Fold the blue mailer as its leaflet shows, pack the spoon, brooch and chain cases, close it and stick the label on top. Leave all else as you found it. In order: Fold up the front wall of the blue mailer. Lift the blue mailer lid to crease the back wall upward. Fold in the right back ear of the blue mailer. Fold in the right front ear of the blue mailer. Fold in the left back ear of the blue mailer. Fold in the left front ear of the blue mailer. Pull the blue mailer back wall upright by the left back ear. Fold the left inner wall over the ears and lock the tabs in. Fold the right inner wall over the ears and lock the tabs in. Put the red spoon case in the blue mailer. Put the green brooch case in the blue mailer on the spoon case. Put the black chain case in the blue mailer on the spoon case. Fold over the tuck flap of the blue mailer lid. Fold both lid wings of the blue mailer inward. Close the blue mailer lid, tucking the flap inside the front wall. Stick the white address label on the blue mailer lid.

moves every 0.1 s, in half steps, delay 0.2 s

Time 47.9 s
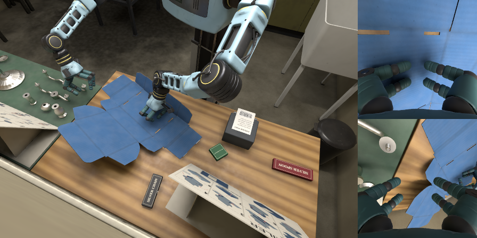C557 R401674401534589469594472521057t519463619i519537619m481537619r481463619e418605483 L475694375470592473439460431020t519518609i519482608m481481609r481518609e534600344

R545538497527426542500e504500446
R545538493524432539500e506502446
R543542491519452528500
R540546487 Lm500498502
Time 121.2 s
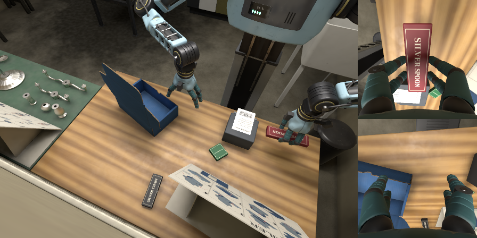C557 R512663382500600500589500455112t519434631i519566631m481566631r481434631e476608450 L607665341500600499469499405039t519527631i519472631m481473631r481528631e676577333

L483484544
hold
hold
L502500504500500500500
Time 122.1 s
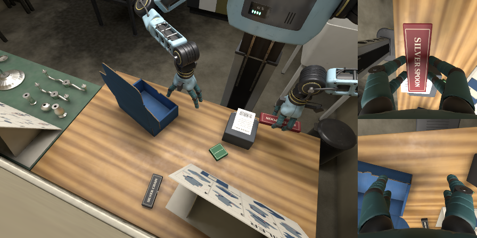C557 R512663382500600500589500455112t519434631i519566631m481566631r481434631e476608450 L603661352500600500470500405039t519527631i519472631m481473631r481528631e670578329

B508480484
L494498501 B512469475
B515459467
B518451461
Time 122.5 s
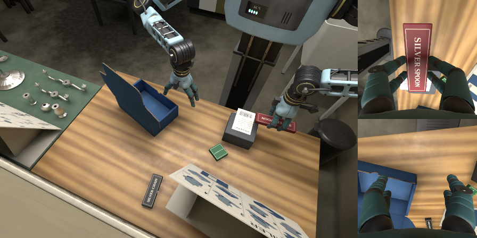C557 R506663385499600500588501453112t519434631i519566631m481566631r481434631e473608453 L596661352499600500467500406039t519527631i519472631m481473631r481528631e663578328

B521444456
B523439452
B523436449
B523435448
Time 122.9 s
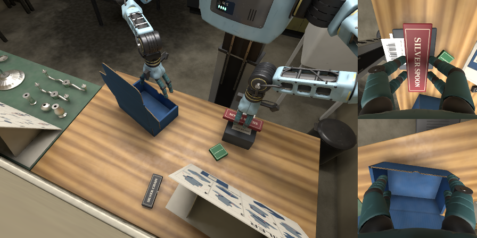C557 R477663400500600500582500443112t519434631i519566631m481566631r481434631e455608469 L563661355500600500456500410039t519527631i519472631m481473631r481528631e631578324

B523435448
B523437450
B521442454
B519449459
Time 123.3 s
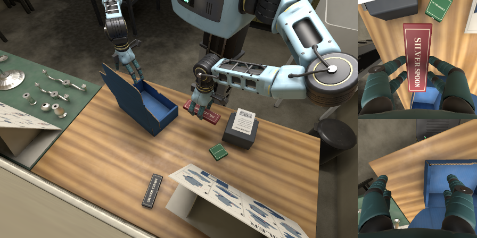C557 R445663422500600500572500431112t519434631i519566631m481566631r481434631e434608494 L523661366500600500443500418039t519527631i519472631m481473631r481528631e586578324

B516456465
B513465472
B510475480
B506487489
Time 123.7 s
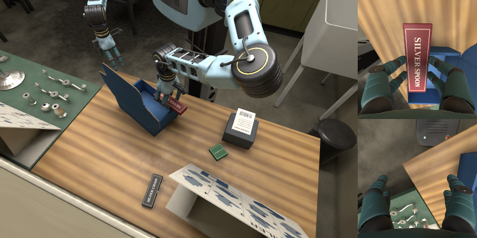C557 R423663443500600500564500423112t519434631i519566631m481566631r481434631e419608517 L494661378500600500434500425039t519527631i519472631m481473631r481528631e550578330

hold
hold
hold
hold
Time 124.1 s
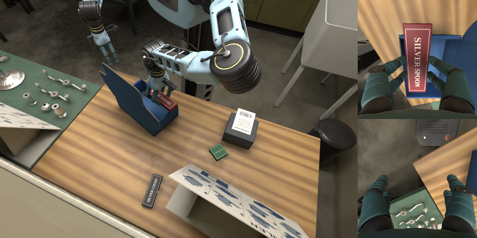C557 R418663448500600500562500421112t519434631i519566631m481566631r481434631e415608524 L487661381500600500432500427039t519527631i519472631m481473631r481528631e539578332

hold
Rt500503500i500497500m500497500r500503500 L477500509
Rt500505502i500492503m500491503r500509503 L456504513
Rt500504500i500496500m500495500r500504500 L433508518
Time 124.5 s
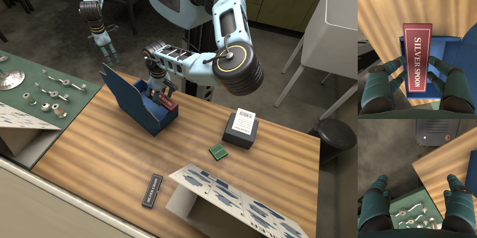C557 R418663448500600500562500421112t519434631i519566631m481566631r481434631e415608524 L487661381500600500432500427039t519527631i519472631m481473631r481528631e539578332

Rt500503501i500495502m500495502r500505502 L421518521
Rt500511502i500483503m500483503r500516503 L421546521
Rt500502499i500498499m500498499r500501499 L433578520
Rt500500498 L458602513
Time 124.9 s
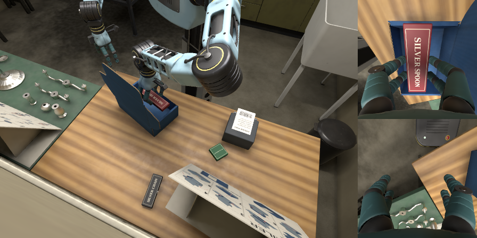C557 R418663448500600500562500421104t519440632i519559633m481559633r481441633e415608524 L477663384501600500432500427039t519527631i519472631m481473631r481528631e528579333

Rt500499498i500504497m500504497r500500497 L481610506
Rt500503499i500500498m500500498r500500498 L496598502
Rt500504500i500497499m500497499r500507499 L502578500
Rt500505500i500496500m500496500r500503500 L504556500e486524512
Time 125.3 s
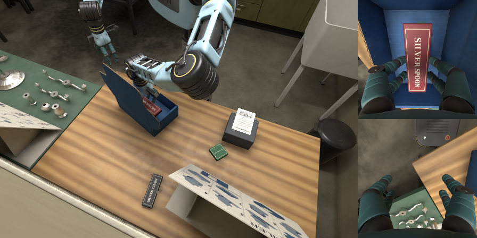C557 R418663448500600500562500421097t519443631i519557632m481556632r481444632e415608524 L469679386501600500432501427039t519527631i519472631m481473631r481528631e516587337

Rt500505500i500495500m500495500r500504500 L504540500t500490497i500514496m500514496r500485496
Rt500503501i500494501m500494501r500505501 Lt500497499i500505499m500505499r500495499
Rt500511501i500481501m500481501r500519501 L502510500t500501500i500499500m500499500r500501500
Rt500504500i500494500m500494500r500505500 Lt500503500i500497500m500497500r500503500
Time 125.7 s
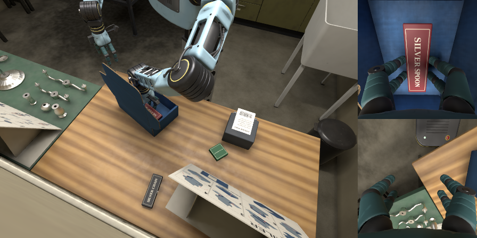C557 R418663448500600500562500421087t519449631i519552631m481551631r481449631e415608524 L469689386500600500432500427039t519527631i519472631m481472631r481528631e514593340

Rt500511499i500484499m500484499r500515499 Lt500505500i500496500m500496500r500505500
Rt500495499i500508499m500509499r500491499 Lt500507500i500493500m500493500r500507500
Rr500491499 Li500495500m500495500
Lr500503500
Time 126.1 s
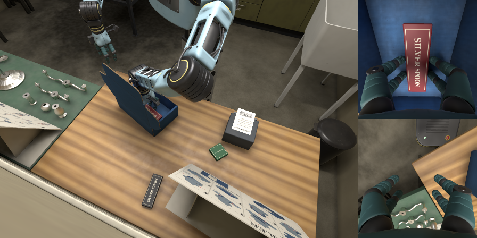C557 R418663448500600500562500421064t519458631i519538632m481537632r481462632e415608524 L469690386500600500432500427047t519532631i519468631m481468631r481532631e514593340

Lt500501500
hold
hold
hold
hold
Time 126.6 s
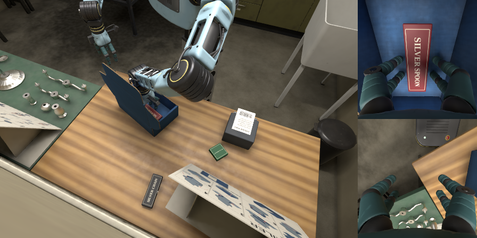C557 R418663448500600500562500421082t519451631i519549631m481549631r481451631e415608524 L469690386500600500432500427056t519536631i519464631m481464631r481535631e514593340

R504498500 L504500498
hold
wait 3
L502454502
L502410500t500506500i500494500m500494500r500506500
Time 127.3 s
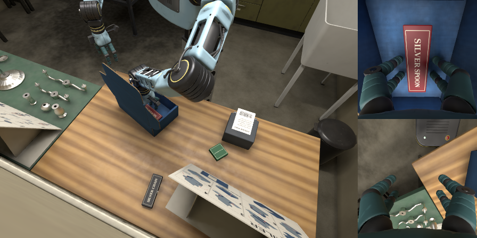C557 R419663448500600500562500421082t519451631i519549631m481549631r481451631e415608524 L470690385500600500432500427056t519536631i519464631m481464631r481535631e514593340

L504374498500498500500t500510500i500489500m500489500r500511500
L515372494500494500500t500509500
L543404475500482500500
L572444456500468498500
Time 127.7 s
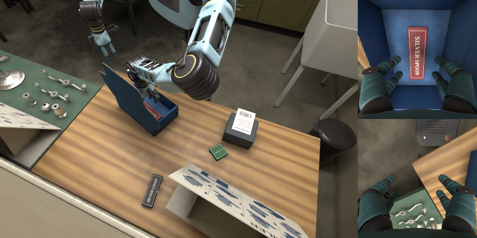C557 R419663448500600500562500421082t519451631i519549631m481549631r481451631e415608524 L470676385500600500433500426069t519543631i519458631m481458631r481542631e516588337

L594478441500458498500
L601494431500454498500
L603500430500452500500
L601504429500452500500
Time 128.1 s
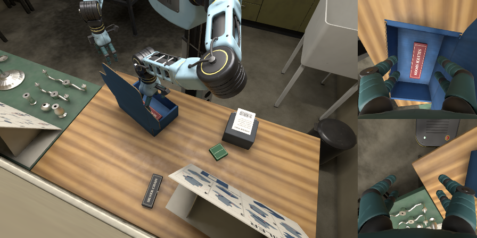C557 R419663448500600500562500421082t519451631i519549631m481549631r481451631e415608524 L480667378500600500446500416076t519546631i519454631m481454631r481546631e531581333

L599504429498452498500
L599506429498454498500
L601508429498452498500
L601510431498452500500
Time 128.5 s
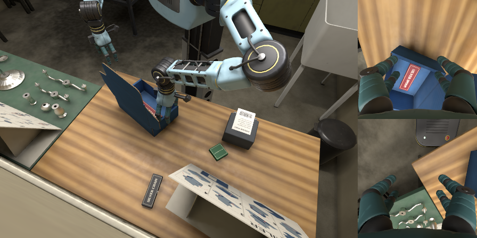C557 R419663448500600500562500421082t519451631i519549631m481549631r481451631e415608524 L497667366500600500471500404076t519546631i519454631m481454631r481546631e555578335

L603510434498452500500
L603510434498454500500e596480576
L604510436500452498500
L604512438500452498500
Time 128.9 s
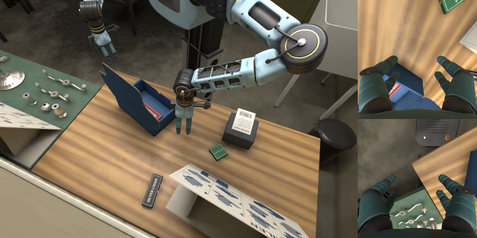C557 R419663448500600500562500421082t519451631i519549631m481549631r481451631e415608524 L513669354500600500498500400076t519546631i519454631m481454631r481546631e576575345

L606514438500452498500
L606514440498454500500e551486564
L597510443498458500500e540490555
L587508450498462500500e529494544
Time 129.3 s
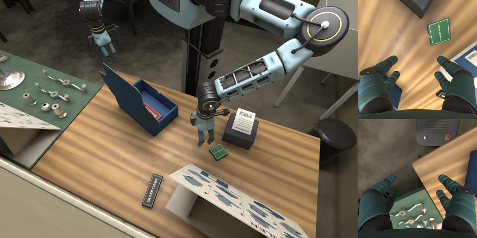C557 R419663448500600500562500421082t519451631i519549631m481549631r481451631e415608524 L530671343500600501525500403076t519546631i519454631m481454631r481546631e589572356

L571506458498468500500e517498530
L556506466498474500500e510500519
L535504478
L517500490500492498500
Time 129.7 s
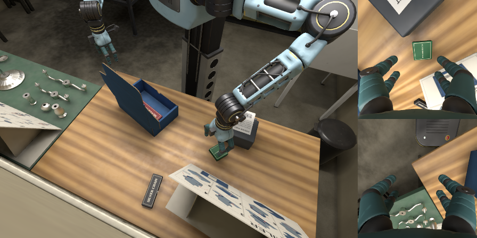C557 R419663448500600500562500421082t519451631i519549631m481549631r481451631e415608524 L544673334500600500545500411076t519546631i519454631m481454631r481546631e595570365

hold
hold
hold
hold
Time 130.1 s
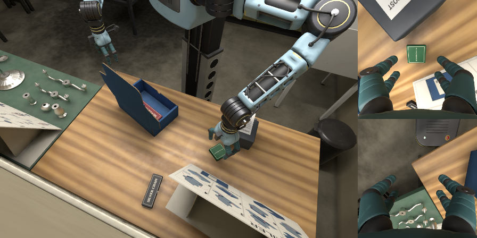C557 R419663448500600500562500421082t519451631i519549631m481549631r481451631e415608524 L547673332500600500550500413076t519546631i519454631m481454631r481546631e596570366

hold
hold
L500500504
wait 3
L501528506
L501558508e471502456
L501578508e459504439
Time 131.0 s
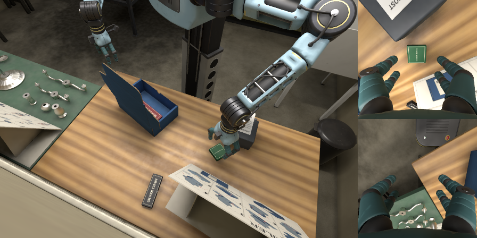C557 R419663448500600500562500421082t519451631i519549631m481549631r481451631e415608524 L547673332501600500550500413076t519546631i519454631m481454631r481546631e596570366

L501576506t500499500i500502500m500502500r500498500e451504434
L502564504t500495500i500508500m500508500r500492500e454508442
L501550506t500499500i500502500m500501500r500499500e461508455
L502532504t500499500m500500501r500500501e474504469
